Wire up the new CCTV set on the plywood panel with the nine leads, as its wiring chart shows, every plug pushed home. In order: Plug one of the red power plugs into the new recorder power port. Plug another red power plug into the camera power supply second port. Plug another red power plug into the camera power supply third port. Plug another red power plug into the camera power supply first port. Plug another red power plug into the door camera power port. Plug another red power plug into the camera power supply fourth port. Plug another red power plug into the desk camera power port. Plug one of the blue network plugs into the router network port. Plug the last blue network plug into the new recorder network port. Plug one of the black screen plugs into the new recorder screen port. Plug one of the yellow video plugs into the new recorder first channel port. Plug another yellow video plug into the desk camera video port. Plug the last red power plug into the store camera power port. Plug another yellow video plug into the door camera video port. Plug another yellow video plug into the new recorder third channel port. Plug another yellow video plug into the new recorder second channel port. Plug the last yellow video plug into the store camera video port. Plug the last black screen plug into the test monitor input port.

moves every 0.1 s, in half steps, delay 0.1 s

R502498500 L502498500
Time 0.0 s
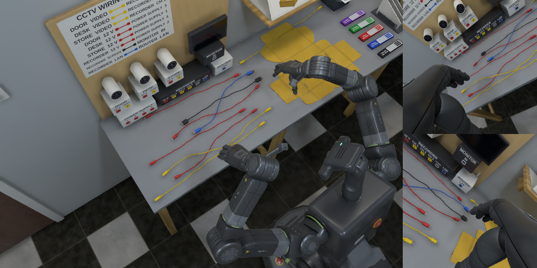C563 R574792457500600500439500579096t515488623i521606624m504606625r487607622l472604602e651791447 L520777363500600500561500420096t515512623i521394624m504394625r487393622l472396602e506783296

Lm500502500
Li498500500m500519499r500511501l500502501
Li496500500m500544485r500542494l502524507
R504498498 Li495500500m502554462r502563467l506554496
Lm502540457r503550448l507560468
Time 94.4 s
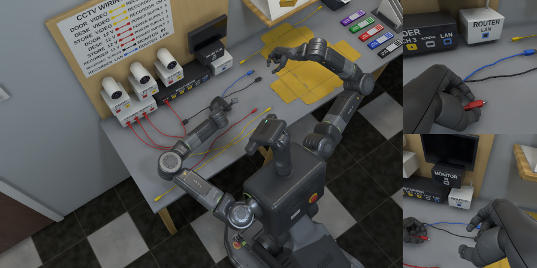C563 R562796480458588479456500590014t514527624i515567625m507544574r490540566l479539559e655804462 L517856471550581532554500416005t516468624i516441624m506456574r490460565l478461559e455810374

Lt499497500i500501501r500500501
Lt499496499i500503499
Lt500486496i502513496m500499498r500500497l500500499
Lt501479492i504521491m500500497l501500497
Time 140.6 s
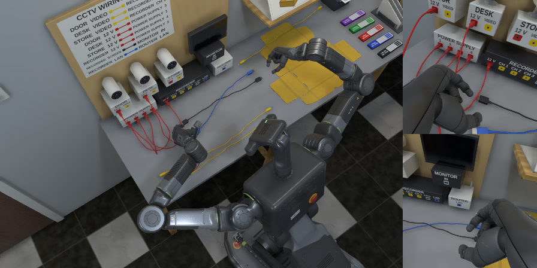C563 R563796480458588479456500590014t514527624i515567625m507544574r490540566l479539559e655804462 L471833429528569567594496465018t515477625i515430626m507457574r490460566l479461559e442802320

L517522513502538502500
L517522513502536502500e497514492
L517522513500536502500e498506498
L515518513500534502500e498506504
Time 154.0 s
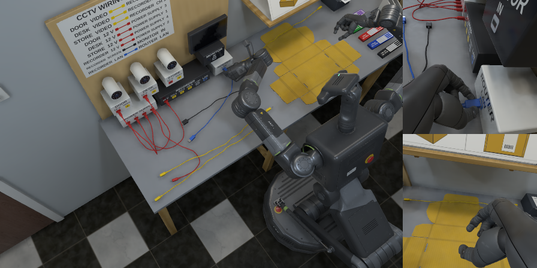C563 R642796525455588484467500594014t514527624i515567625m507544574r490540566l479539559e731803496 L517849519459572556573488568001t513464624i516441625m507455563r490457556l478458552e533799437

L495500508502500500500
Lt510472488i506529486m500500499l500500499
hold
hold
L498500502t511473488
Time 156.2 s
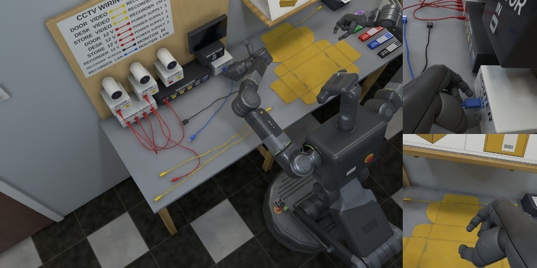C563 R642796525455588484467500594014t514527624i515567625m507544574r490540566l479539559e732803496 L517849519459572556572488568017t515475624i515430625m506457574r490460565l479461559e533799437

Lr500499501
L507492485
L520478468
L522464448500508500500
L517454434498518502500
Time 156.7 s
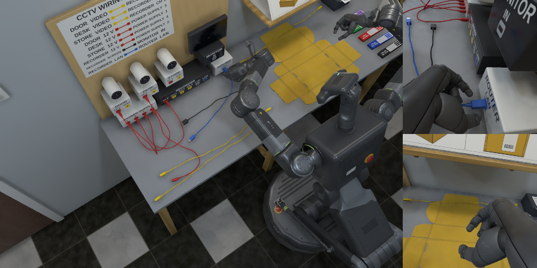C563 R642796525455588484467501594014t514527624i515567625m507544574r490540566l479539559e732803496 L520846515459572556572488568017t515475624i515430625m506457574r490460566l479461559e532797436

L506452429494528502500
L499454432492534503500
L493456434492538503500
L493456436492538503500
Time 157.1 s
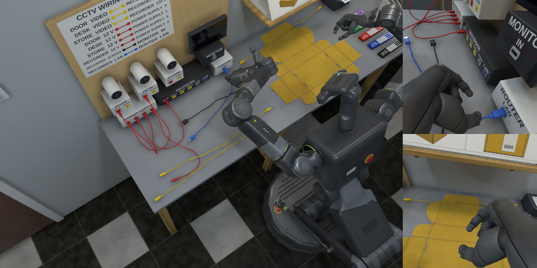C563 R642796525455588484467500594014t514527624i515567625m507544574r490540566l479539559e732803496 L521837502470574561585492551017t515475624i515430625m506457574r490460566l479461559e522789421

L493456438492538503500
L493456438492538503500
L491456437492538503500
L491456437492538505500
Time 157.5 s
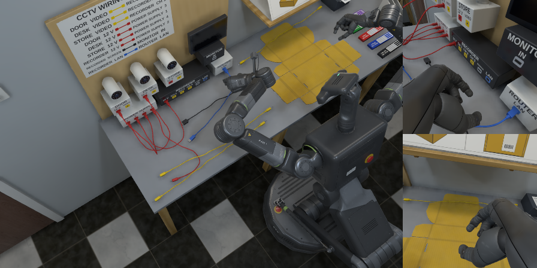C563 R642796525455588484467500594014t514527624i515567625m507544574r490540566l479539559e732804496 L521828489486576563596496526017t515475624i515430625m506457574r490460566l479461559e514785401

L493456438492538505500
L493456438492538503500e486510401
L493456438492538503500
L493456440492538503500
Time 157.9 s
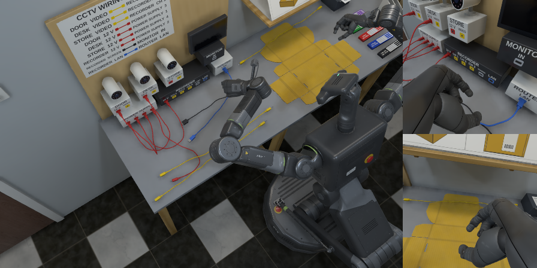C563 R642796525455588484467501594014t514527624i515567625m507544574r490540566l479539559e732804496 L520819476501580560600500499017t515475624i515430625m506457574r490460566l479461559e509787380

L493456440492538503500
L493456440492538503500e492544430
L493456440492538505500
L491456441492538505500e498542448
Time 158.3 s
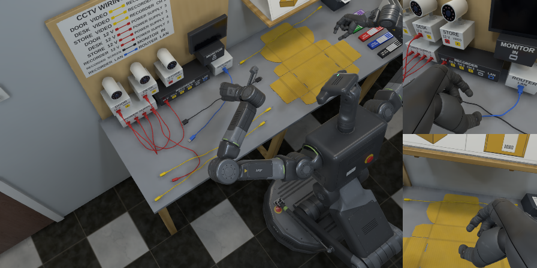C563 R642796525455588484467500594014t514527624i515567625m507544574r490540566l479539559e732804496 L519810464515583554596501472017t515475624i515430625m506457574r490460566l479461559e507794362

L493456440492538503500e500538456
L493458442492538503500e503530462
L496460446492534505500
L496464452494530504500
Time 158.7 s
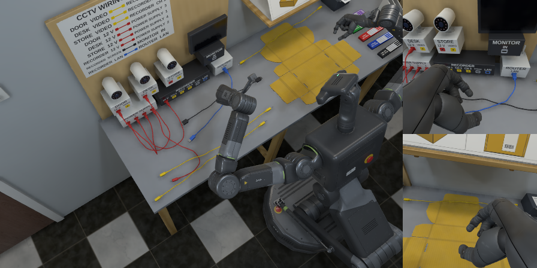C563 R642796525456588484467500594014t514527624i515567625m507544574r490540566l479539559e731804496 L518802452526586544585501447017t515475624i515430625m506457574r490460566l479461559e507801352

L499470462496526502500
L498478470496520500500
L498484480496514500500
hold
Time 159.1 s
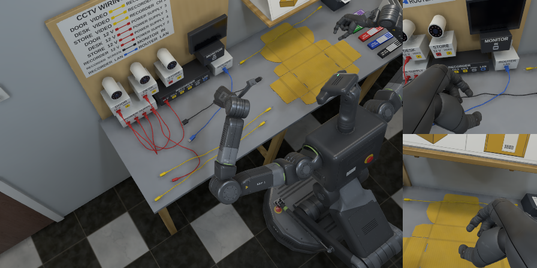C563 R642796525456588484467500594014t514527624i515567625m507544574r490540566l479539559e731804496 L517797444531588536575501434017t515475624i515430625m506457574r490460566l479461559e508803349

L502496496
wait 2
B500502500
B500509500
B500519500
